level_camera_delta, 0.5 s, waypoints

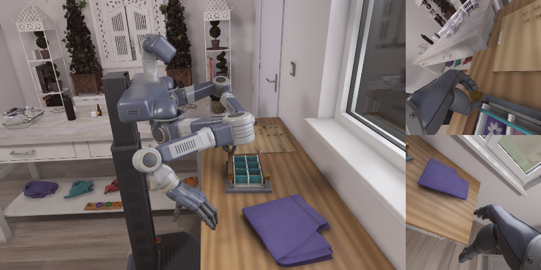R -56 553 649, 0 100 0, 99 0 -14, 96, tips 15 -12 123, 21 106 124, 4 106 125, -13 107 122, -28 104 102. L 108 661 1308, -3 100 3, 64 4 -77, 19, tips 16 -29 124, 24 -64 125, 6 -63 125, -10 -43 56, -22 -42 51. Base. Camera 755, -2 40 92, 100 5 0

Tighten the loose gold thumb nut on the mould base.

R500500500 L499499502500434499509t500505500i500495500m500495500r500500500l501501501 B500500500
